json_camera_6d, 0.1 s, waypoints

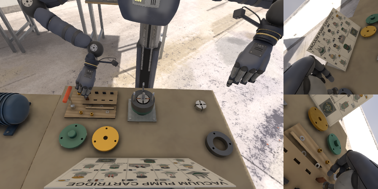R -272 -2 762, -40 65 64, 2 71 -71, 5, tips 15 32 124, 16 61 126, 6 43 74, -10 40 66, -22 40 59. L 301 -46 521, -6 66 74, 62 -56 55, 5, tips 15 -32 125, 15 -61 126, 7 -44 74, -10 -40 66, -21 -39 59. Base. Camera 1490, 6 -66 -75
{"right": {"position": [-0.272, -0.002, 0.762], "rotation": [0.917, 0.266, 0.298, 0.024, 0.707, -0.706], "gripper": 0.005, "thumb": [0.015, 0.032, 0.124], "index": [0.016, 0.061, 0.126], "middle": [0.006, 0.043, 0.074], "ring": [-0.010, 0.040, 0.066], "little": [-0.022, 0.040, 0.059]}, "left": {"position": [0.301, -0.046, 0.521], "rotation": [-0.781, -0.497, 0.378, 0.622, -0.557, 0.551], "gripper": 0.005, "thumb": [0.015, -0.032, 0.125], "index": [0.015, -0.061, 0.126], "middle": [0.007, -0.044, 0.074], "ring": [-0.010, -0.040, 0.066], "little": [-0.021, -0.039, 0.059]}, "base": [0.000, 0.000, 0.000]}

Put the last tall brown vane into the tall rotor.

{"right": {"position": [-0.273, 0.009, 0.774], "rotation": [0.917, 0.267, 0.297, 0.024, 0.706, -0.708], "gripper": 0.006, "thumb": [0.015, 0.031, 0.125], "index": [0.015, 0.062, 0.126], "middle": [0.006, 0.043, 0.074], "ring": [-0.010, 0.041, 0.065], "little": [-0.021, 0.040, 0.059]}, "left": {"position": [0.301, -0.046, 0.521], "rotation": [-0.781, -0.497, 0.378, 0.622, -0.557, 0.551], "gripper": 0.006, "thumb": [0.015, -0.032, 0.124], "index": [0.015, -0.061, 0.125], "middle": [0.007, -0.044, 0.074], "ring": [-0.010, -0.040, 0.065], "little": [-0.021, -0.039, 0.059]}, "base": [0.000, 0.000, 0.000]}
